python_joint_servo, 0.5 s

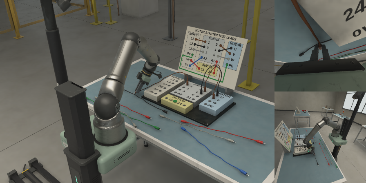R joints -25 57 -4 78 31 67 39, 522 303 875, -42 29 -86, -56 -83 0, 12. Torso joints 565. Base. Camera -710 -1002 1888, 60 63 -49, 70 -71 -7
arm.servo_j([-0.432, 0.992, -0.065, 1.353, 0.542, 1.173, 0.678])
arm.gripper.move(0.012)
torso.move(0.565)
base.move(0.000, 0.000, 0.000)

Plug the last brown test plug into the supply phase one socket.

arm.servo_j([-0.568, 0.768, -0.203, 1.456, 0.403, 1.085, 0.862])
arm.gripper.move(0.000)
